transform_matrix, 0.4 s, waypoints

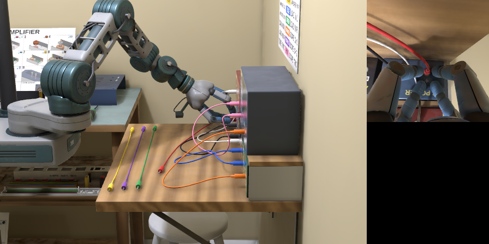R 642 245 50, 81 4 -59, 37 75 55, 25, tips 0 -24 157, 24 0 157, 0 19 156, -18 0 155. Base. Camera 569 -1696 604, -4 96 -29, 100 4 -2
matrix: -0.464 0.367 0.807 0.642 0.659 0.751 0.037 0.245 -0.592 0.549 -0.590 0.050; gripper: 0.025; thumb: 0.000 -0.024 0.157; index: 0.024 0.000 0.157; middle: 0.000 0.019 0.156; ring: -0.018 0.000 0.155
base: 0.000 0.000 0.000

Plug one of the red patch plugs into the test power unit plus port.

matrix: -0.450 0.408 0.794 0.606 0.682 0.731 0.011 0.234 -0.576 0.547 -0.608 0.093; gripper: 0.030; thumb: 0.000 -0.025 0.158; index: 0.025 0.000 0.158; middle: 0.000 0.024 0.158; ring: -0.025 0.000 0.158
